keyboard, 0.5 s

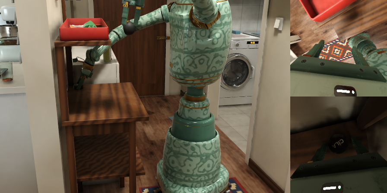R -406 526 1796, -46 88 -10, -20 1 98, 80. L -66 113 1384, -18 98 -3, 48 12 87, 88. Base. Camera 1324, 0 31 95, 100 0 0

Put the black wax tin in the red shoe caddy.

R> a3 f1 s1 l1 x8
